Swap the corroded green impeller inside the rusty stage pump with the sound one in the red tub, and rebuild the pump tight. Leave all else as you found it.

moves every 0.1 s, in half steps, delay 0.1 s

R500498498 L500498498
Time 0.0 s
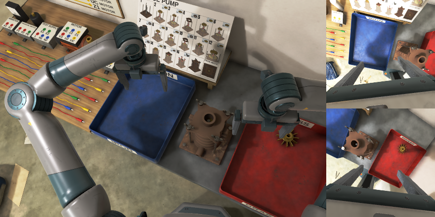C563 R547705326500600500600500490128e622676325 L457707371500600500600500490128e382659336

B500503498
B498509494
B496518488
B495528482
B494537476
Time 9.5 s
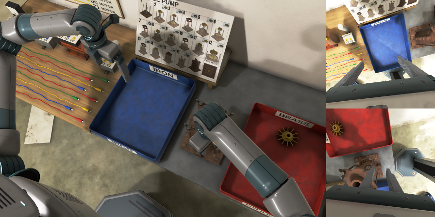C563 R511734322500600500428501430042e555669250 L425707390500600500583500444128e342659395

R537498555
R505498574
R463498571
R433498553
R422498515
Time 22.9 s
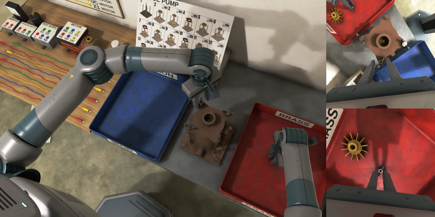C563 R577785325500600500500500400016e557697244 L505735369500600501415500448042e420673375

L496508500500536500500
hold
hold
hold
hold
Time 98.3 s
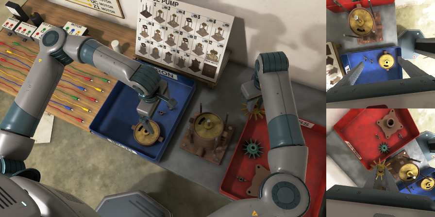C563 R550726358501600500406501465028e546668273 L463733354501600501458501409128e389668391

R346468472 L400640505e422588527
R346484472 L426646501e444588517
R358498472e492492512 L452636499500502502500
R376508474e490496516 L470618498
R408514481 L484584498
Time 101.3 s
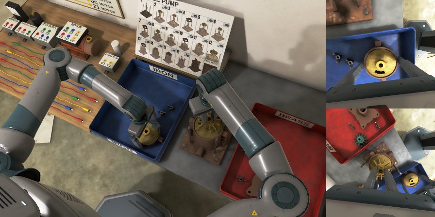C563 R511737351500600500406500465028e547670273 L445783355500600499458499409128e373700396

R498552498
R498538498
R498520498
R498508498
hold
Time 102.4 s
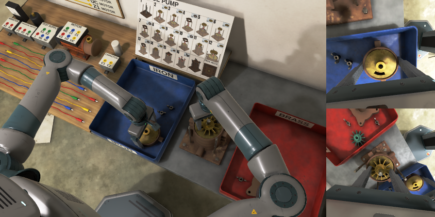C563 R511747351500600500406500465067e547676273 L445784355500600500458500409120e372701396

R498452498 L498494498502500500490
R498420498e494458502 L498476498
R504398492e494444496 L500448498
R537402463e513450458 L502408498
R573422425e531468418 L504374498500500498500
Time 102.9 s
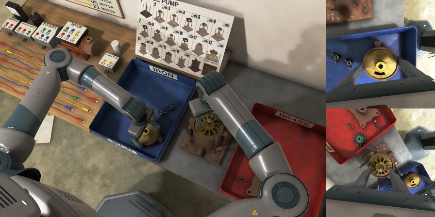C563 R512737351500600500406500465067e547670273 L445783355500600500458500409120e373700396

R608454394e546490383 L508348496
R624480378e548508365 L514340494
R632500372e544522357 L522340496
R632514372e536528357 L528344496
R630532374e528536360 L540348497
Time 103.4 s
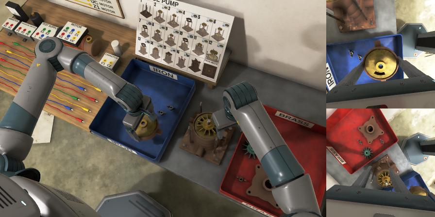C563 R531727332500600501406500465067e555667250 L447756355500600500458500409120e374683397

R624550378e518536370 L552352495
R616574384 L570364493
R606596394 L588380491
R589622409 L608406492e597448459
R571640429 L624432490e611462452
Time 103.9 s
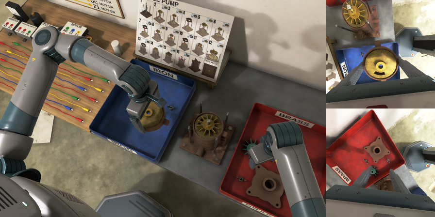C563 R556739309500600501406500465067e559675223 L459730354500600500458500409120e383667393

R549644451 L636458490500502498500e617478446
R528632468 L640476490e623492438
R512602482 L642486490e625498430
R504568490 L642490490502500498500e623502422
R500540494 L634494490e617506418
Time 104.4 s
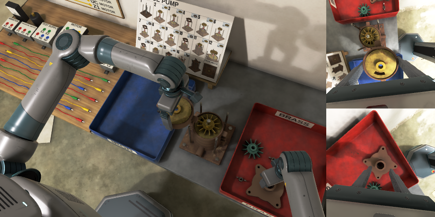C563 R567766299500600500406500465067e559685215 L486722352499600499457499410120e406663382

R498522496500502500500 L620498490e605508418
L592506493e579512433
L560510495e555514453
L530508498e532512472
R494496500 L510504500e514506486
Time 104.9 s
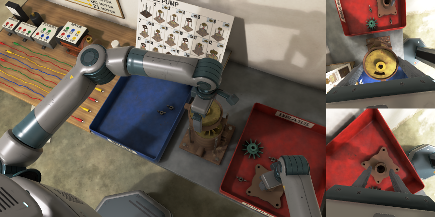C563 R568772298500600500406500466067e559687215 L509724350499600500457499410120e426665368

Le508506492
L498494500
hold
hold
hold
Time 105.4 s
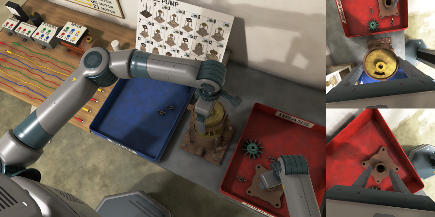C563 R567772299500600500406500466067e559687215 L511726351500600500457500410120e427666367

hold
hold
hold
R496496500 L494488498
R494494500 L492488498
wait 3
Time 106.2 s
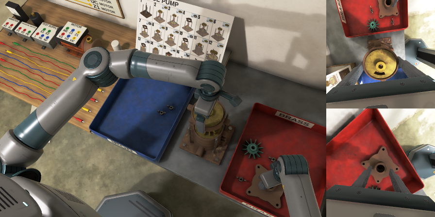C563 R567771299500600500406500466067e559687215 L511726351500600500457500410120e427666367

hold
R498518498 L498510500
R498540498500498498500 L500532500e508520496
R498554498 L498554500e508536500
R496554498 L498564498e504542502
R496536498 L496560498e504540502
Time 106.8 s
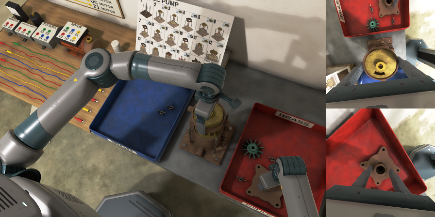C563 R567776298500600500406500466067e559689216 L511731351500600500457500410120e427669368

L496550498e504538500
L496536498e504526498
L494530498e508524496
L496526498e506522496
L496526498e506522496
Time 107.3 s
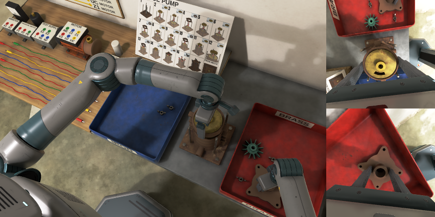C563 R567781298500600500406500465067e559690216 L511743351500600500457500410120e427676369

L496524498e504516496
L496518498e508514494
Le506508494
hold
hold
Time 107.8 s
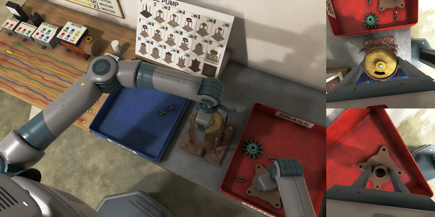C563 R567781298500600500406500465067e559690216 L511749351500600500457500410120e427679369

hold
hold
hold
R498498500500500500460 L496504500500500500510
R498498500500500500460
R496498500500500500460 L496502500
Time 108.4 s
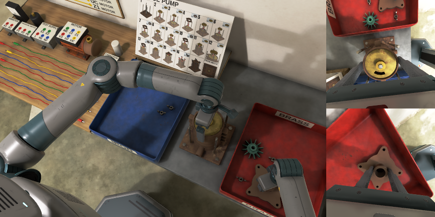C563 R567781298500600500406500465050e559691216 L511749351500600500457500410128e427679369

R496498500500500500490 L496494500
R496498500500500500490 L496474500
R496494500500500500490 L496446498e502466494
R496478500 L496406500
R496456500 L488380504
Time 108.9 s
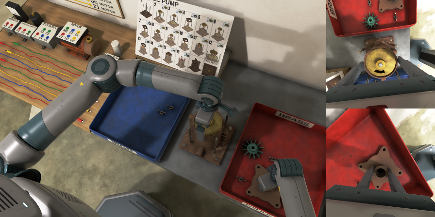C563 R567781298500600500406500465050e559691216 L511745351500600500457500410128e427678369

R494416502 L450388525500496500500
R492376506 L403416551500492500500e417454561
R484350512 L365456574500486498500e385474586
R476332520 L345488588500484500500
R468332530 L343522590500480500500
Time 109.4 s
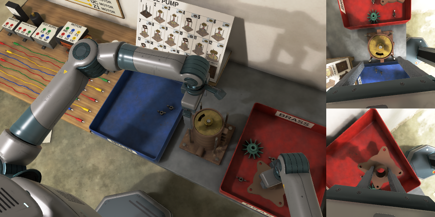C563 R566764299500600500406500465050e559686215 L498728359501600500461501408128e416666376

R459338537502500500500 L347550586498478502500
R447352547 L361584578498476502500
R437362557e497446564 L375610568498476502500e383568554
R423374569e495444580 L397636557500478502500e405578541
R413388579e493446592 L417652543500480502500e430584527
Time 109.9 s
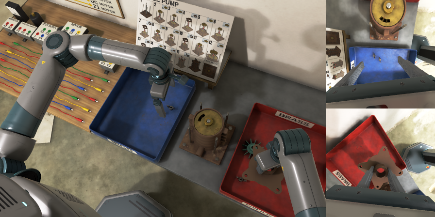C563 R557736308500600500406500466050e559676221 L470741375501600500476500403128e388673392

R401406589e486448606 L442656529500482500500e454588511
R395424594e482456614 L462650517500486500500e474586506
R391442598e476462622 L478624508500490500500
R389456600e470466626 L486594504500494500500
R387466602e464472627 L492558500
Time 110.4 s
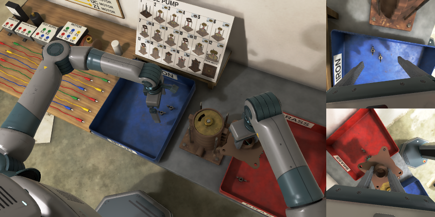C563 R538722326500600500406500466050e557666241 L461771381500600500486500401128e377689396

R385476602e458478627 L494532500
R389486598e454484623
R397494589e452490615
R419502569e461498589 L498500498
R443508547e473504560
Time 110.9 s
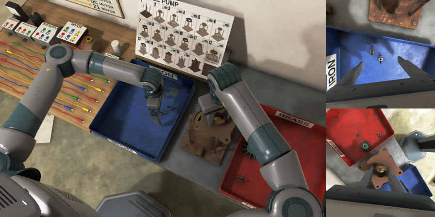C563 R517720346500600500406500466050e549662265 L460777381500600500487500401128e377694396

R470508524e483506536
R486504510e492504518
Re496504510
hold
R496490498
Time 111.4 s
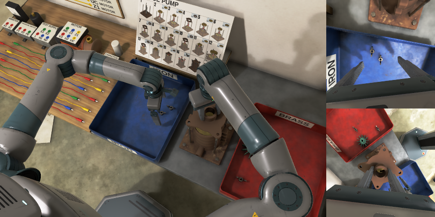C563 R512723351500600500406500465050e546663272 L461777381500600500487500401128e377694395

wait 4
R498490496
L500498498
hold
hold
hold
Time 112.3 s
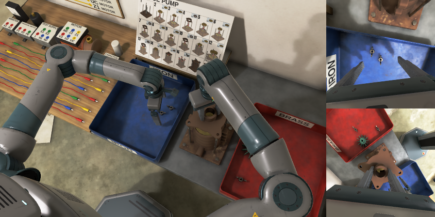C563 R512723350500600500406500465050e546663272 L461777381500600500487500401128e378694395

hold
R496506498 L496516498500500500460
R494524498 L494534498500500500460
R494536498 L494548498500500500460
R496538498 L496546498502500500460
R498532498 L498532498502500500471
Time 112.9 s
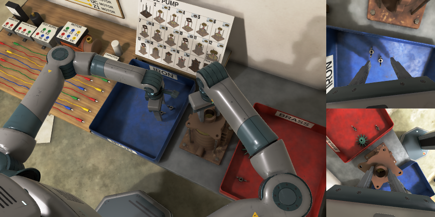C563 R511728350500600500406500465050e546666273 L460781381500600500487500401071e378697395

R496528498
R496524498e500518506 L498504498500500498500
R496520498e500514504
R498516498e498512508
R498512498e498508506
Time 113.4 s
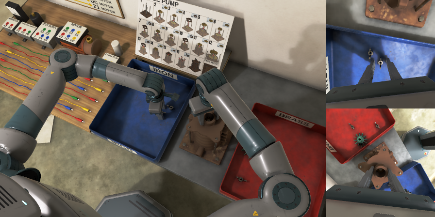C563 R511736351500600500406500465050e547670273 L461786381500600500487500401042e378699395

Re498506506
R498502496
hold
hold
hold
hold
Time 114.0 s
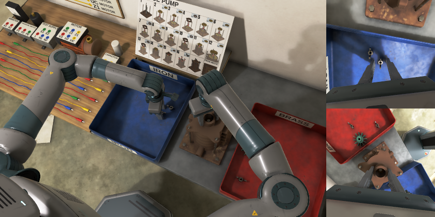C563 R511737351500600500406500465050e547670273 L460786381500600500487500401042e378700395

R498510496500498500516 L498498498500500500460
L498498498500500500460
R498508496 L498498498500500500463
R498496498500500500500
R498482498
R498466498 L498494500
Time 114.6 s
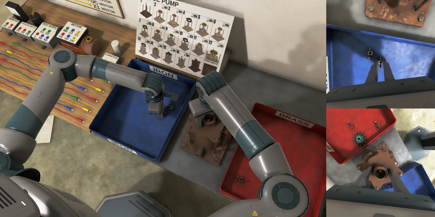C563 R511738350500600500406500465066e547671273 L460786381500600500487500401017e378700395

R498444500 L498480498
R502430492500498500500 L500460498500498500500
R527430456500488500500e513464460 L500426496500496500500
R555442413500474500500 L502394494500496500500
R580468377500460500500 L506366490500494500500e508424504
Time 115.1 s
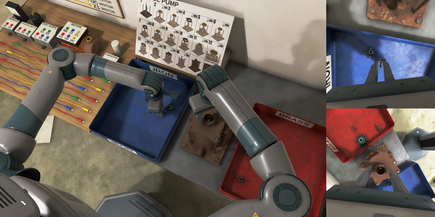C563 R512728349500600500407500463066e547666271 L460781381500600500488500401017e378697395

R594496357500448500500 L512348484500492502500e514414502
R596530353500440500500 L518340476500490502500e526406494
R592560359498434500500e538550351 L524340468500490502500
R580594375498430500500 L535344458500490502500
R568620393498428500500 L545350447500488502500
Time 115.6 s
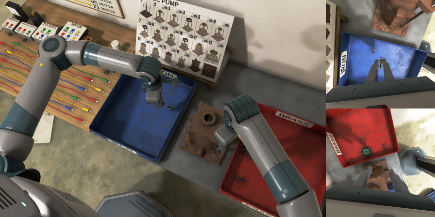C563 R530729323500600501425500434066e557670242 L463752378500600500494500400017e380680395

R551646415498430500500 L559368429500488500500
R539660435498436498500 L571388413500488500500
R525660454500444498500e503564460 L585416399500490500500
R514650470500456498500 L594444389500490500500
R506622484500468500500 L592472391500492500500e613478436
